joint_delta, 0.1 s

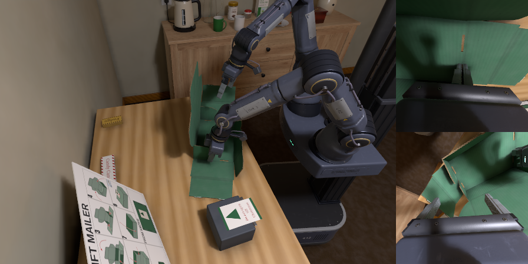R joints -28 22 0 101 -33 57 76, 463 -86 182, 28 -3 -96, 52 84 12, 110. L joints -10 43 -3 94 -29 36 18, 545 148 17, 21 -4 -98, 17 99 0, 2. Torso joints 405. Base. Camera 627 787 758, -4 -73 -68, -100 6 -1

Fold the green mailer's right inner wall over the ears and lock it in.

R515411476572504481548500 L499517494495495490506498 T499 B500500500
